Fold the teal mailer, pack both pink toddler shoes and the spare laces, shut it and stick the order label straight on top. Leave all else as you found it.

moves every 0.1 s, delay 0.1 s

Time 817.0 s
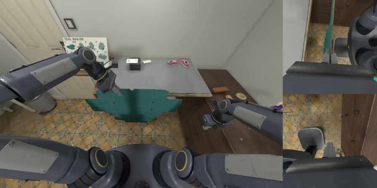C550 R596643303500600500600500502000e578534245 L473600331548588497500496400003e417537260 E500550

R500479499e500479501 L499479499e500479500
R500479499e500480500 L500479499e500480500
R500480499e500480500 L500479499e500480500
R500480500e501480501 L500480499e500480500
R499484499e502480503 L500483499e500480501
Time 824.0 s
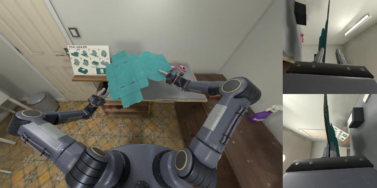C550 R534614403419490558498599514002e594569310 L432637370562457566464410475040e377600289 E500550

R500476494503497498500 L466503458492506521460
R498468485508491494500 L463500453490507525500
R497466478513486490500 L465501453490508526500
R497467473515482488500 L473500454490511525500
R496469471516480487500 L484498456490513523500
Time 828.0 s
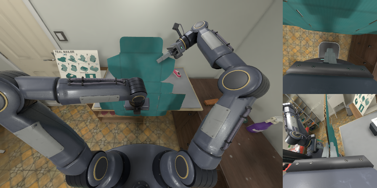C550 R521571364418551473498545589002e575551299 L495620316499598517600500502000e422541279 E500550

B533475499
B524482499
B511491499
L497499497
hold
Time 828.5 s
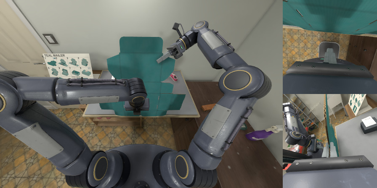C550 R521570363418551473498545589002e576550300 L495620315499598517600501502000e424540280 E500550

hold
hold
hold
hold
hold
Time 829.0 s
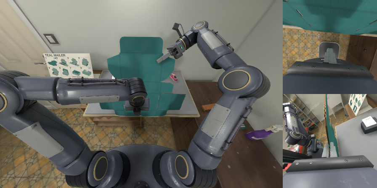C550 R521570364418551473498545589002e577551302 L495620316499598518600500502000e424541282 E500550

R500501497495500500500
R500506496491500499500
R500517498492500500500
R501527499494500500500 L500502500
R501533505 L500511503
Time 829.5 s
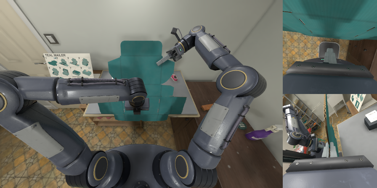C550 R521576363419549468499553585002e577552304 L496620316499598518600500502000e424541282 E500550

R500533511 L500522507499500500500
R500527516 L500533514498500500500
R500518519 L500540519498501500500
R500510517 L500541523
R499505512 L500537526499500499500e506521534
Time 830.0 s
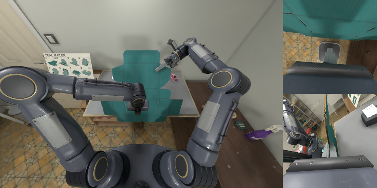C550 R521590371419549467499555584002e577559311 L496636323499599515600501501000e427545293 E500550

R499501505 L500527526e503520528
R499500501 L499515523
L500506513
hold
L500499500
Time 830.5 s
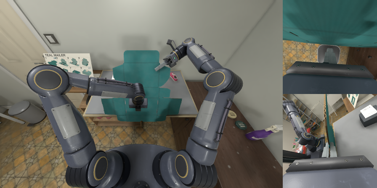C550 R521591374419549467499555584002e576562314 L495647334500599514600500502000e429553304 E500550

hold
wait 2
L499499498
hold
L500499498
hold
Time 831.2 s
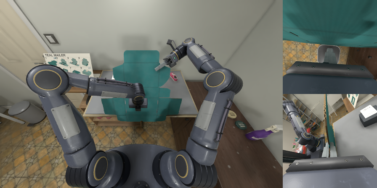C550 R521591374419549467499555584002e576562314 L495647334500599514600500502000e429553304 E500550

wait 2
L499504509499500500500
R500500501 L499509519498500500500
R500508512502500500500 L499513521501500500500
R499517522503500500500 L500514520507500500500
R499521526505500501500 L500514519510500500500
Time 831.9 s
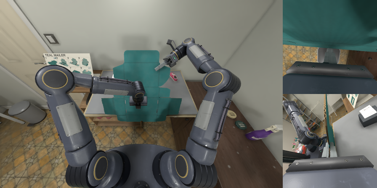C550 R521592376419549468499554584002e575564316 L495650341500599513600500502000e430556308 E500550

R499519523506500501500 L500512519510500500500
R499519520507500500500 L499513519509500500500e505507508
R499521518508500500500 L500514520510500500500e506508510
R499523515508500500500 L500515520510500500500
R499524513508500500500 L500516520510500500500
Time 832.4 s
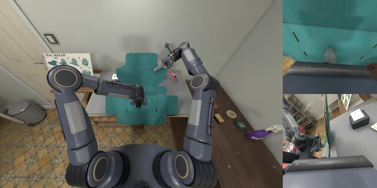C550 R521604389419552473499544590002e570576326 L495658351499595530600500501000e434559312 E500550

R499526510509500500500 L500515519510500499500
R499526507509500500500 L499514519510500499500
R500527503510500500500 L499515518510500500500
R500526499510500500500 L499517517509500500500
R500514492510500500500 L499512510
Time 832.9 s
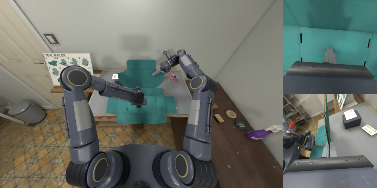C550 R521619395419556482498528596002e572579327 L495665360500589546600500501000e439562316 E500550

R500501485510500500500 L499506503
R500494481511500500500
R500495480511500500500
R500497480511500500500
R500498479511500500500
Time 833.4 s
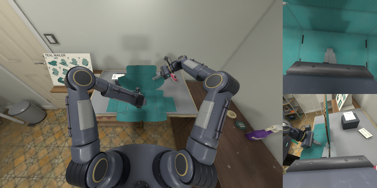C550 R521622388419558495499507600002e580566316 L495668363500587550600499501000e440564318 E500550

R500500475513500500500
R499502470516500500500
R499503468518500500500e511479467
R499504472515500500500
R499502494501500500500
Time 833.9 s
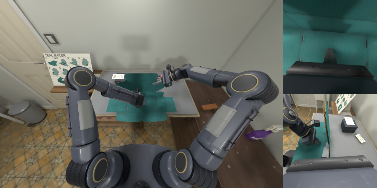C550 R521623374418557512499478598002e588554300 L495668363500587550600500501000e440564318 E500550

R499498517488500500500
R499497529482500500500
R499498528483500500500 L499499497500501501511
R499499517489500500500 L498492486500508505500
L497483472499518510520
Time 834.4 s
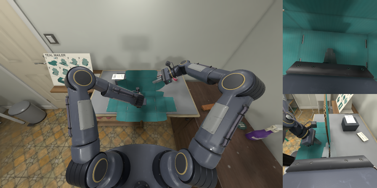C550 R521622381419558502498495600002e584559308 L495668363500587550600500500000e440564318 E500550

L497481466498527514500
L497486468498533518517
L497491471497537520500
L497493472497539521520
L496495472499538521500e498493492
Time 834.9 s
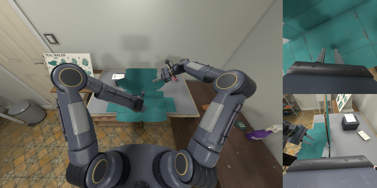C550 R521622383419558500498498600002e583561310 L494661348500589546584525451029e438554309 E500550

L497497471501536520523
L498500470504535520500
L499502471507533519500
L499504475508526516500
L499504481507519511500
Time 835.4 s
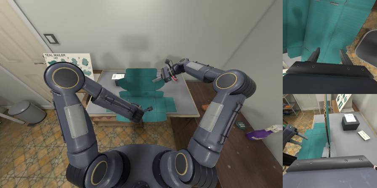C550 R521622383419558500498498600002e583561310 L493660333499586550522549416066e442550306 E500550

L499502490504510505500
hold
hold
hold
L499511498502500500491
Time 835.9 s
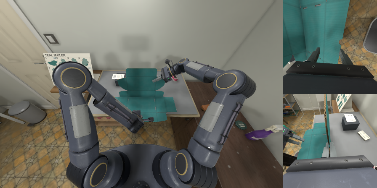C550 R521622383419558500498498600002e583561310 L493661328500583556501556417066e447551306 E500550

L498522499504500500500
L499525503504500500500
L500521506504499500500
L499511503503499500474
L499500498502500500461
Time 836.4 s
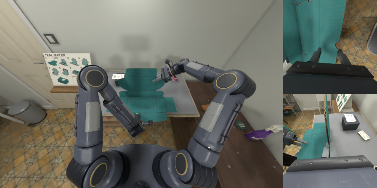C550 R521622383419558500498498600002e583561310 L493671329499579561502561421050e454560315 E500550

L499490496500500500500
L500483497498500500477
R499500499 L500483501496500500500
L500484504495500500491
L500484508495500499493
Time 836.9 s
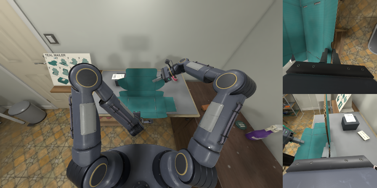C550 R521622383419558500499498600002e583561310 L493664330499579561501561421012e452555311 E500550

L500485511496500499494
L500490509497500500495
L499496505496500500500
L498498504486500500500
L499496508475500501500e471501497
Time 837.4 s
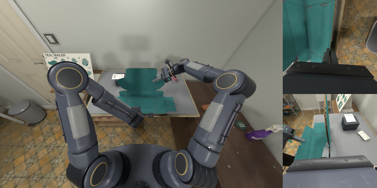C550 R521622383419558500499498600002e583561310 L492659334499583555501555417004e444550305 E500550

R499500500496500500500 L499495510468499500500e465514509
R498501503488500500500 L499497506464499499500e470527523
R498502506482499500500 L500499503459500499500e479538533
R498504509480499500500 L500502501457500499490
R499506510482499500500 L500506501456500499500
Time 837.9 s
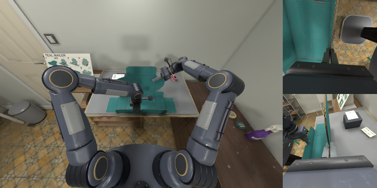C550 R521623386419557490499515599002e580565315 L492656338499600497502497400005e430558311 E500550

R499505508486500500500 L500509503456500499500e511565545
R499503504492500500500 L500510504464500499500
L500507500480500499500
R499499497500500500500 L500503494500500500500
R499497494504500500500 L500499489521500500500
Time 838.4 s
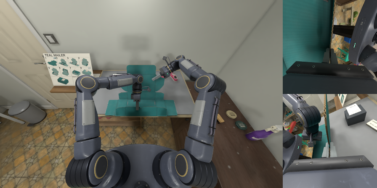C550 R521625388419555480498532595002e575575323 L492658340501583444501444417003e434583327 E500550

R498496491508500500500 L500497488534500500500
R498495487513500500500 L500498490540500500500
R499495484517500500500 L499500495541500500500e500453462
R499497483520500500500 L499503501540500501500e511461467
R499499486518500500500 L499504505535500501500
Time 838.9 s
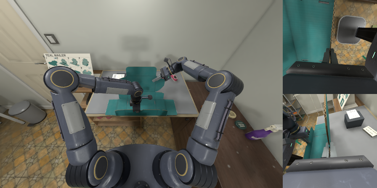C550 R521623384419558493499510600002e580566317 L493656337500600504502504400003e429560312 E500550

R499500492509500500500 L500505503519500500500
R499501497
hold
hold
R499499500 L499499501503500500500
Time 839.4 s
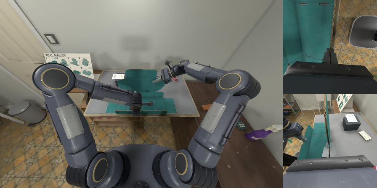C550 R521622381419558500499497600002e584560309 L493657336500597525502525403003e434551305 E500550

R499496501 L499496499
R499496502 L500495501
R499496504 L500496506
R498498507 L500498510
R498501507 L500500510
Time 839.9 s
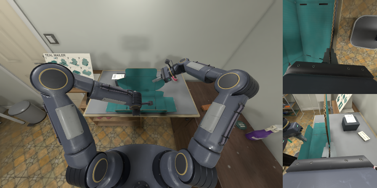C550 R520621382419558500499497600002e583560309 L492655338500596528502528404002e433550303 E500550

R498503504 L500502506
R499503500 L500502502
R499502498
hold
hold
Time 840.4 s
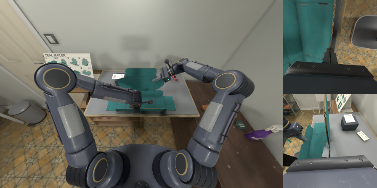C550 R520622384419558501499497600002e583562311 L492656340500596527502527404002e434552305 E500550

L500499499500500500528
hold
hold
hold
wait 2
L496500499500500500513
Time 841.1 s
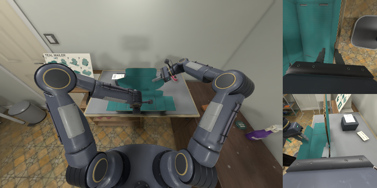C550 R520622384419558500499497600002e582562311 L492656340500596527502527404030e434552305 E500550

L482503501500500502500
L467505504499499504507
L459506505498498505500
L459506505498499505509
L458506505499499504500
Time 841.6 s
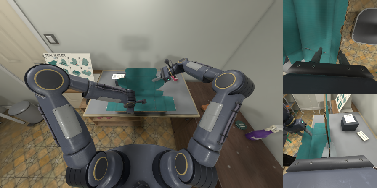C550 R520622384419558500499497600002e582562311 L479658342494597525502526403058e429551302 E500550

L459506505499499504500
L459505505498499503500
L462503507e479503490
L477497517499500498500e482506496
L496493528500501495500
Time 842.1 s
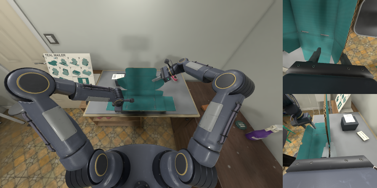C550 R520622384419558501499497600002e583561311 L458661346489597522502523403060e419551297 E500550

L512490530500502493500
L522490525499502492500
L531491513498501494500
L535494501498500497500
L534500488497500500500
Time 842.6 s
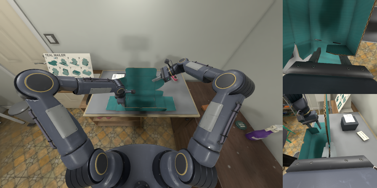C550 R520622384419558500499497600002e583561311 L467657357501598520502520402060e417556301 E500550

L530506481496500501500
L522510480496500501500
L511506485497499500481
L490487495497500497500
L472468504496498494460
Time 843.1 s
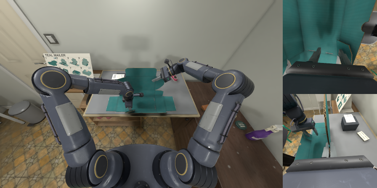C550 R520622384419558500498497600002e582562311 L478659350500599514502514401060e425557307 E500550

L464470502495482491500
L468481496494464490466
L471488493493456490500e485491475
L473490493492455490492
L475491496490456493500
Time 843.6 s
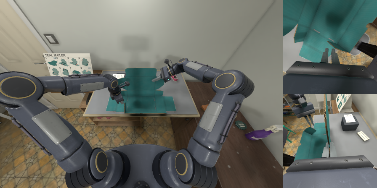C550 R520622384419558500498497600002e583562311 L462647350512599508552500415005e414551292 E500550

L480492500487457496500
L486495505482459499500
L490497509477460501495
L493499512475461502500
L494499512474461503500
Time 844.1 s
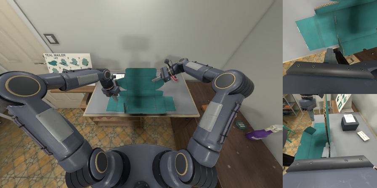C550 R520622384419558500498498600002e583562311 L453644352517598487596481480000e414552293 E500550

L493499512474462503500e505525533
L493498512475462502500e503527530
L493500513476461501500e500527525
L493501514479461499500
L492503517484459496500
